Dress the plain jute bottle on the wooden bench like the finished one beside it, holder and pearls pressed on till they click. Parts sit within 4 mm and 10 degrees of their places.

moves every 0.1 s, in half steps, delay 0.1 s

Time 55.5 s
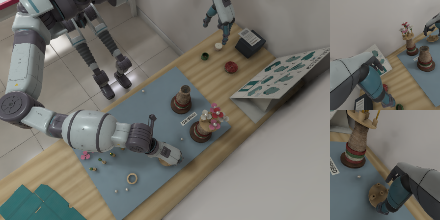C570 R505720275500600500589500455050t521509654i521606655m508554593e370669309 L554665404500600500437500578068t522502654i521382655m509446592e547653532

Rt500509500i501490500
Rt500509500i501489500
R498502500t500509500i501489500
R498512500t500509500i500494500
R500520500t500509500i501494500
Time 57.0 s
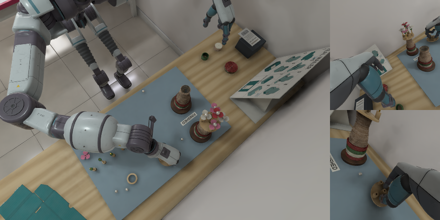C570 R505726275500600500589500455010t522536653i524577655m509554592e369672309 L554665404500600500437500578068t522502654i521382655m509446592e547653532

Rt499505500i500497500
Rt500501499i500497499
Rt501503498i501493498m500500497
Rm500499496
Rt501506499i501494499
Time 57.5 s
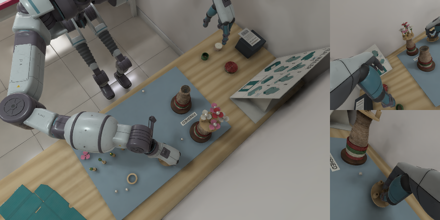C570 R505726275500600500589500455002t521541653i524572655m509554592e369672309 L554665404500600500437500578068t522502654i521382655m509446592e547653532

R500488500m500500496e500488500
R500468500m500500496e502478500
R505448513500502500500i501494498m500500496e500470502
R508436535500508500500m500500496e504464502
R514430560500512500500e510458503
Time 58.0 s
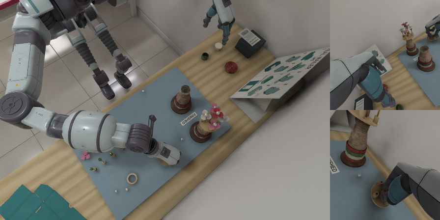C570 R506721276500600500589500455001t521541653i524572655m509554585e369668309 L555665404500600500437500578068t522502654i521382655m509446592e547653532

R520426577500516500500m500501497e515452506
R523426585500516502500
R523426587500516502500
R521426587500516502500
R521428585500516500500e535448514
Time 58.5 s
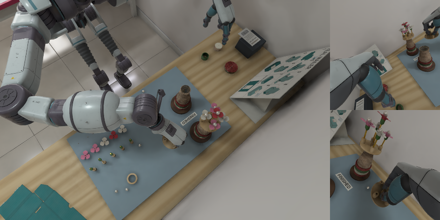C570 R510702294500600500583500444002t521541653i524572655m509555581e373657311 L555665404500600500437500578068t522502654i521382655m509446592e547653532

R523426587500516500500e536446518
R523426587500516500500e544442523
R523426587500516502500e546444525 Le500500500
R523428585500516502500e547448527
R523422583500516500500e549442531
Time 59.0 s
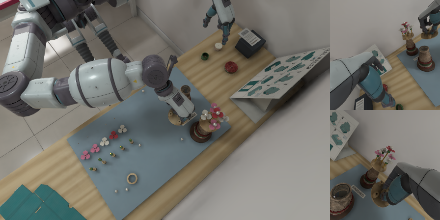C570 R516684316500600500574500432002t521541653i524572655m509555581e383644315 L554665404500600500437500578068t522502654i521382655m509446592e547654531

R521430585500516500500e551448534
R520440575500514500500e543450533
R514468558500510502500
R508490533
hold
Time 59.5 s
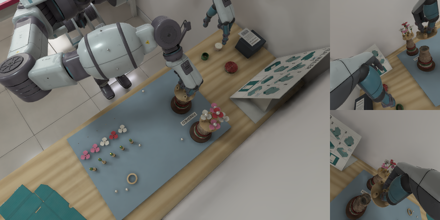C570 R521668336500600500565500424002t521541653i524572655m509555581e394632323 L555665404500600500437500578068t522502654i521382655m509446592e547653532

hold
hold
hold
R504514515
R509530527500498500500
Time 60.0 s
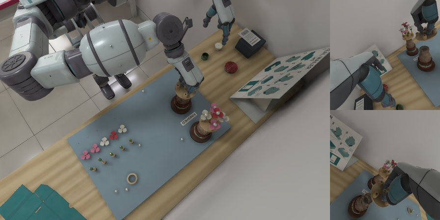C570 R522668337500600500564500423002t521541653i524572655m509555581e395631323 L554665404500600500437500578068t522502654i521382655m509446592e547653532

R514544536500496500500
R512542534500496500500
R508538523
R503530512e504510498
R500524504e500506498
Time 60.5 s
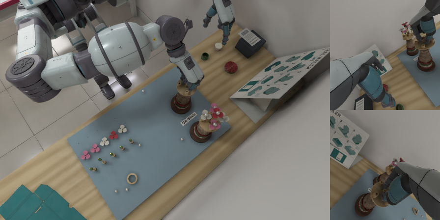C570 R524677344500600499566500425002t521541653i524572655m509555581e399635324 L555665404500600500437500578068t522502654i521382655m509446592e547653532

R500520500e500506498
R500520500e498510496
R500520500t502506498e498510496
R500512500e500506498
Re500500500
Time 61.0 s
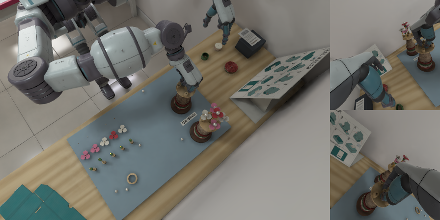C570 R524683345500600500566500425002t522541653i524572655m509555581e399637323 L555665404500600500437500578068t522502654i521382655m509446592e547653532

hold
hold
R500502500t500503499i500497499
Rt499500500i500499500
R500502500t500499500i500501500
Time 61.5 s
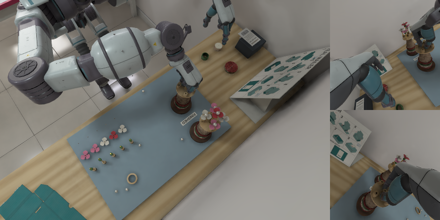C570 R524683345500600499566500425002t522541653i524572655m509555581e399637323 L554665404500600500437500578068t522502654i521382655m509446592e547653532

hold
R500504500t500499500i500501500
R500506500t500499500i500502500
Rt500495500i499506500m500500501
R500508500t500490500i498513500m500501504
Rt500485500i498518500m500501505
Rt500484500i498518499m500500505
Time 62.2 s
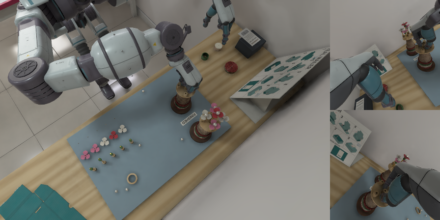C570 R524683345500600499566500425009t522537653i524576654m509555583e399638323 L554665404500600500437500578068t522502654i521382655m509446592e547653532

Rt499487500i498515499
Rt499491500m500500503
Rt499501501i499501501m500499506
R500506500500496500500t500504501i500498501
R500506500500490500500t500505501i500497501
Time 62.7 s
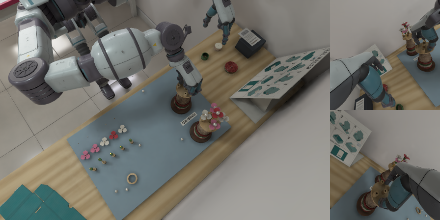C570 R524684345500600500566500425031t522523653i521595653m509555590e399638323 L554665404500600500437500578068t522502654i521382655m509446592e547653532

R500506498500486500500i501496500
R500506498500486500500
R500508498500488500500i500496500
Ri500496500
hold
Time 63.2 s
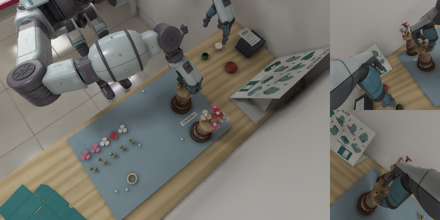C570 R524683345500600500573500432026t522527654i522592654m509554593e397639321 L554665404500600500437500578068t522502654i521382655m509446592e547653532

Ri500496500
Rt499503499i500498500m500500499
R502508498t500507498i501495499m500500497
R502512498i501494499m500499496
R502518498t500506499m500500496
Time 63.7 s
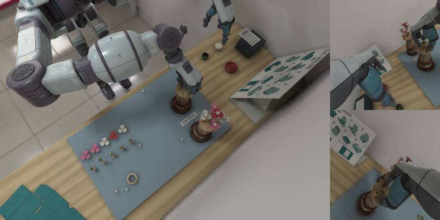C570 R524683345500600500574500432022t522529653i522590654m509554591e397640321 L554665404500600500437500578068t522502654i521382655m509446592e547653532

R500522500m500500496
R500524500m500500496
R502526498
Rm500500496
hold
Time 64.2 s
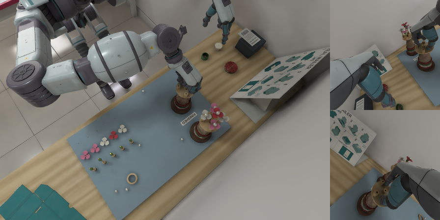C570 R524684345501600500574499432020t522531652i522589654m509554585e397640321 L554664405500600500437500578068t522502654i521382655m509446592e547653532

hold
R502510498t500501500i500497500
R502496498t500496501i500502501m500500504e502488504
R502472498t500489501i499507501m500500508e501476508
R498450500t500487501i499509500m500500508
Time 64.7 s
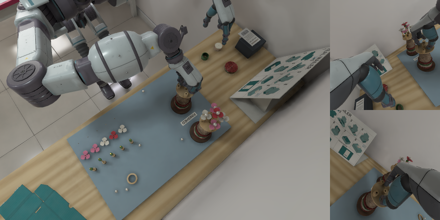C570 R525683345500600500574500432021t521530653i522589655m509554585e397640321 L555665404500600500437500578068t522502654i521382655m509446592e547653532

R486436496500506500500t500491500m500501506
R473444489500514500500
R448486474500520500500i500501500e461486490
R425532464500520500500e438506475
R410562456500522500500e425520468
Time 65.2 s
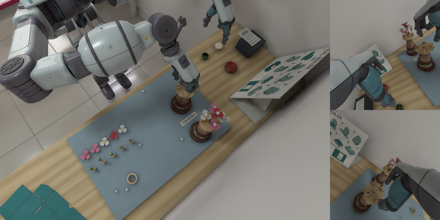C570 R517674342500600500567500425036t521519653i521597654m509555593e393633322 L555665405500600500437500578068t522502654i521382655m509446592e547653532

R408564456500522500500e425524470
R412560460502522502500e427528472
R414560460502522502500e430528476
R414560460500522502500e426528478
R412562458500520502500e428528482
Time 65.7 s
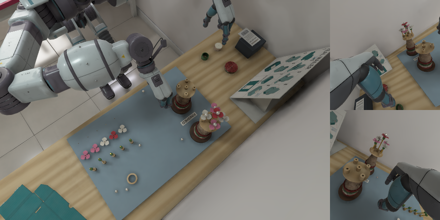C570 R495689331501600500551500414037t521519653i521597654m509555593e374640314 L555665404500600500437500578068t522502654i521382655m509446592e547653532

R412562458500520502500e427530484
R412560460500522502500e427532486
R412560460500522500500e427532490
R412562460502522500500e424536492
R412562458502522502500e426536494
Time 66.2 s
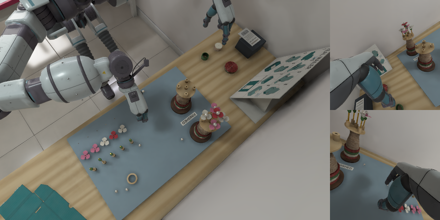C570 R472705321501600500534499406037t521519653i521597654m509555593e354648310 L555665404500600500437500578068t522502654i521382655m509446592e547654532

R412560460500522502500e428532498 Le500500500
R416562461500522502500e430530498
R422564463500520502500e435532503
R446556474500514500500
R469554489
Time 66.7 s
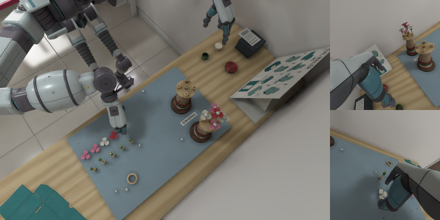C570 R451720311500600500516500401037t521519653i521597654m509555593e336656310 L555665404500600500437500578068t522502654i521382655m509446592e547653532

R490532497
R500512498
R502500500
hold
hold
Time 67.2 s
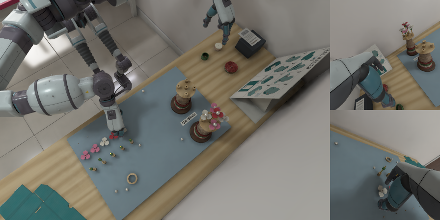C570 R449726310500600500515500401037t521519653i521597654m509555593e332660310 L555665404500600500437500578068t522502654i521382655m509446592e547653532

R502516496t500504500i500497500
R505530494t500507500i501493500
R503528494t500510500i501490500
R500512498t500511500i501489500
Rt500510500i501490500
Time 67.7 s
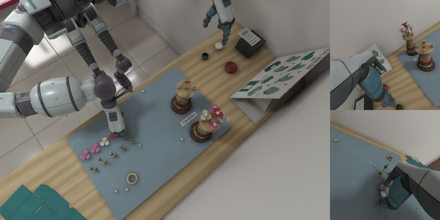C570 R449731309500600500515500401025t522527653i522589654m509555593e333663310 L555665404500600500437500578068t522502654i521382655m509446592e547653532

Rt500507500i501496500
Rt500499500i500499500
Rt500500499i500497499m500500497
R500494500t500503499i500494499m500499496
R500484500e502484502
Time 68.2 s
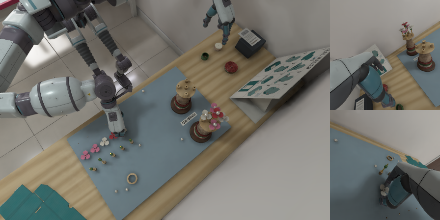C570 R449730309500600500515500401020t521530653i523585655m509555591e333663310 L555665404500600500437500578068t522502654i521382655m509446592e547653532

R500466498500504500500m500500496 Le500502502
R505448494500508500500e508474501
R510432481500518500500e524468501
R522414462498526500500e540454502
R532430445500532502500
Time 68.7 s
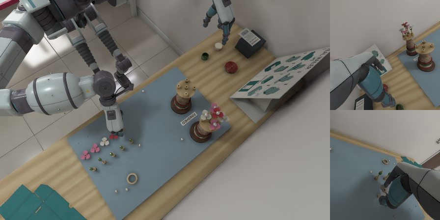C570 R450718307501600500506500400019t521530653i523584655m509555586e334657310 L554664404500600500437500578068t522502654i521382655m509446592e547653532

R542454432500534502500
R537482436500528500500
R527504455500520500500
R511510477498510500500
R505504492
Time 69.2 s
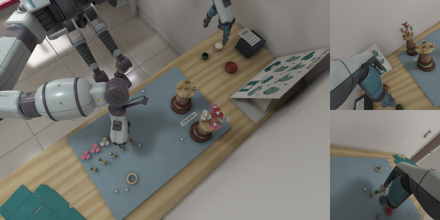C570 R458711293500600501483501401019t521530653i523584655m509555586e347654309 L555665404500600500437500578068t522502654i521382655m509446592e547653532

R500500500498500500500
hold
hold
R510502505e510492501
R519504510
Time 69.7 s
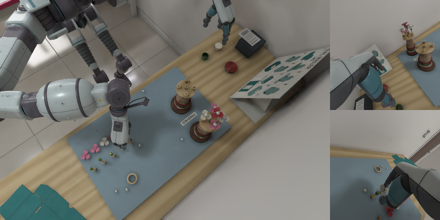C570 R458711293500600500482500402019t521530653i523584655m509555586e348654309 L555665404500600500437500578068t522502654i521382655m509446592e547653532

R525502513
R521504512
R511506505
R500510498
R495510493
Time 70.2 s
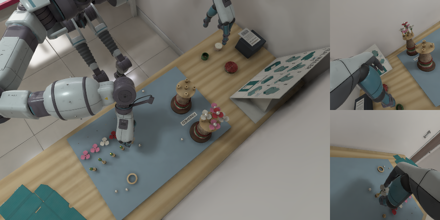C570 R463712295500600500482500402019t521530653i523584655m509555586e353653309 L555665404500600500437500578068t522502654i521382655m509446592e547653532

R495510493
R495510493t501504499i500497499m500500499
R494510495
R496510498
R500512500
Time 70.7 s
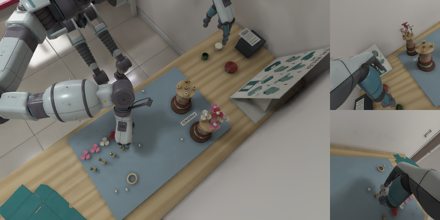C570 R462715294500600500482500402019t522530653i523584655m509555586e352655309 L555665404500600500437500578068t522502654i521382655m509446592e547653532

R502514502
R502514502
hold
R500504500
hold
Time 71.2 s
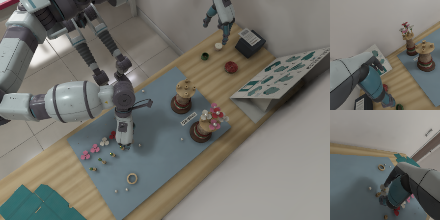C570 R462718294500600500482500402019t522530653i523584654m509555585e352656309 L554665404500600500437500578068t522502654i521382655m509446592e547653532

hold
Rt500502500i500498500
Rt500500501i500500501
Rt500499500i500501500
hold
Rt500499499i500501499
Rt500498500i500502500
Rt500495500i499506500
R500496500t500492500i499509500m500500504
R500476500500498500500t500492500i499509500m500500505e498484502
R496456500500496500500m500500506e491470505
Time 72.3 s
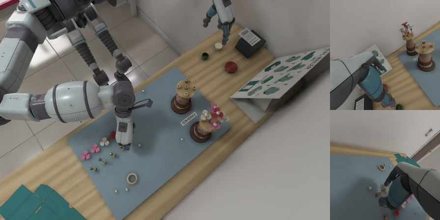C570 R462718294500600500482500402028t521524653i522591655m509554586e352656309 L554665404500600500437500578068t522502654i521382655m509446592e547653532

R476444499500490500500
R450446501500484500500
R420470499500478500500
R404496498502478500500
R400526497502478500500e377526517
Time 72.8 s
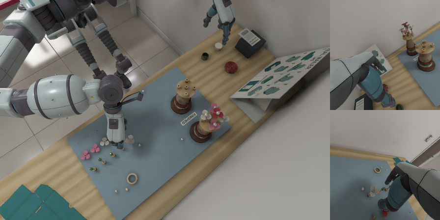C570 R453706294500600499493499400036t521519653i521597655m509554592e340652310 L555665404500600500437500578068t522502654i521382655m509446592e547653532

R410546498502478500500m499500501e383530521 Le500498498
R424568500502478500500e395536523
R438580499502480500500e413542523
R462570498500486500500
R480554500
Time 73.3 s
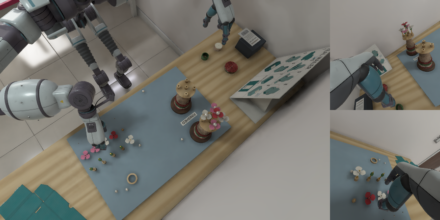C570 R431719293500600500512500401036t521519653i521597655m508554593e312660315 L554665404500600500437500578068t522502654i521382655m509446592e547653532

R494532501
hold
hold
hold
R500516498t500502500i500498500
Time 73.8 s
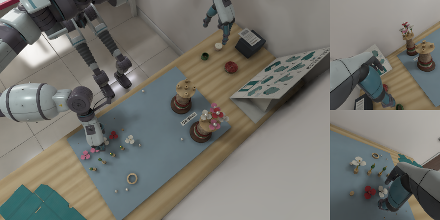C570 R429726293500600500515500401036t521519653i521597655m508554593e309663316 L555665404500600500437500578068t522502654i521382655m509446592e547653532

R500530496t500505500i500495500
R500528498t500508500i501492500
R500510498t500510500i501490500
Rt500510500i501489500
Rt500509500i500495500
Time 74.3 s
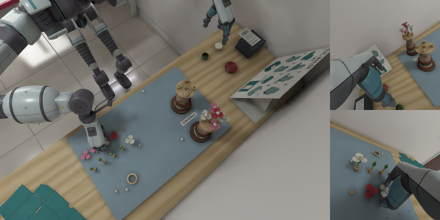C570 R429731293500600500515500401022t521528653i523588655m508554593e309665316 L555665404500600500437500578068t522502654i521382655m509446592e547653532

Rt500497500i500495500
R500498500t500500499i500497499m500500499
R500494500i500496499m501500496
R500484500t501505499i501497499
R502464500500502500500m500500496e502482500
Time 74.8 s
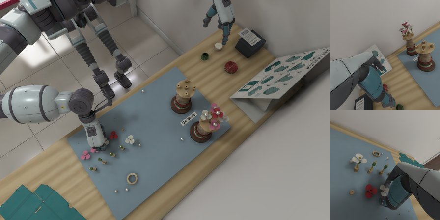C570 R429730293500600500515500401020t521529653i523583655m509554590e309665316 L555665404500600500437500578068t522502654i521382655m509446592e547653532

R504442498500504500500i500497500m500500496e504470500
R515418496500512500500
R525402491500518500500
R537402474500522500500e558458486
R539414452500524502500e566454487
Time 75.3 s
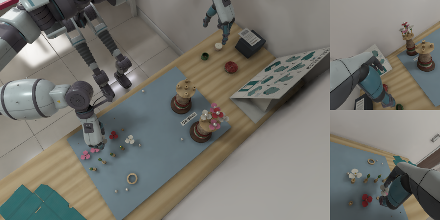C570 R432711291500600500506500400019t521529653i523584655m509554586e313659315 L554665404500600500437500578068t522502654i521382655m509446592e547653532

R539452438500526502500
R531494437500526502500
R521520454498522500500
R511528475498516500500
R503520492
